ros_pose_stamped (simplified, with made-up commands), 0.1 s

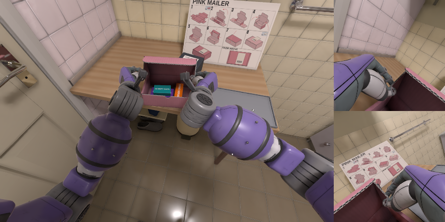R 593 -45 954, 79 41 -46, 51 -85 11, 1, tips 17 40 124, 21 58 126, 4 54 126, -13 49 121. L 589 151 954, 80 -39 -46, -48 -87 -10, 1, tips 17 -41 124, 21 -58 126, 3 -54 124, -12 -50 121. Base. Head 7 53. Camera 165 9 1287, 60 7 -79, 12 -99 0
right_pose: {position: {x: 0.5930, y: -0.0451, z: 0.9536}, orientation: {x: -0.816, y: -0.253, z: -0.511, w: 0.092}}
right_gripper: {position: 0.0006}
right_thumb: {thumb_x: 0.0166, thumb_y: 0.0402, thumb_z: 0.1245}
right_index: {index_x: 0.0206, index_y: 0.0579, index_z: 0.1262}
right_middle: {middle_x: 0.0043, middle_y: 0.0538, middle_z: 0.1258}
right_ring: {ring_x: -0.0129, ring_y: 0.0490, ring_z: 0.1207}
left_pose: {position: {x: 0.5886, y: 0.1508, z: 0.9536}, orientation: {x: 0.821, y: -0.239, z: 0.512, w: 0.086}}
left_gripper: {position: 0.0006}
left_thumb: {thumb_x: 0.0172, thumb_y: -0.0406, thumb_z: 0.1241}
left_index: {index_x: 0.0215, index_y: -0.0581, index_z: 0.1262}
left_middle: {middle_x: 0.0033, middle_y: -0.0544, middle_z: 0.1240}
left_ring: {ring_x: -0.0119, ring_y: -0.0503, ring_z: 0.1206}
base: {forward: 0.0000, left: 0.0000, turn_left: 0.000}
head: {pan: 0.122, tilt: 0.918}

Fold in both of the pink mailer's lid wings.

right_pose: {position: {x: 0.5823, y: -0.0434, z: 0.9308}, orientation: {x: -0.793, y: -0.257, z: -0.547, w: 0.082}}
right_gripper: {position: 0.0000}
right_thumb: {thumb_x: 0.0146, thumb_y: 0.0522, thumb_z: 0.1205}
right_index: {index_x: 0.0201, index_y: 0.0471, index_z: 0.1226}
right_middle: {middle_x: 0.0045, middle_y: 0.0492, middle_z: 0.1238}
right_ring: {ring_x: -0.0119, ring_y: 0.0490, ring_z: 0.1207}
left_pose: {position: {x: 0.5794, y: 0.1497, z: 0.9309}, orientation: {x: 0.795, y: -0.238, z: 0.552, w: 0.074}}
left_gripper: {position: 0.0000}
left_thumb: {thumb_x: 0.0168, thumb_y: -0.0512, thumb_z: 0.1196}
left_index: {index_x: 0.0201, index_y: -0.0487, index_z: 0.1225}
left_middle: {middle_x: 0.0033, middle_y: -0.0546, middle_z: 0.1241}
left_ring: {ring_x: -0.0119, ring_y: -0.0504, ring_z: 0.1206}
base: {forward: 0.0001, left: 0.0000, turn_left: 0.000}
